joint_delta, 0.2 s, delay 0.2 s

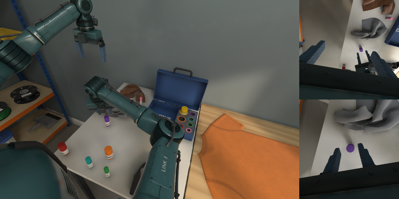R joints 75 -1 -76 84 58 -88 48, 478 119 101, 29 18 -94, 52 -85 0, 42. L joints 103 21 -71 44 82 -115 24, 595 229 309, 0 0 -100, 0 -100 0, 110. Torso joints 363. Base. Camera 78 -235 605, 73 24 -64, 35 -93 5

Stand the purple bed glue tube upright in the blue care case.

R482500488491485519497500 B500500500
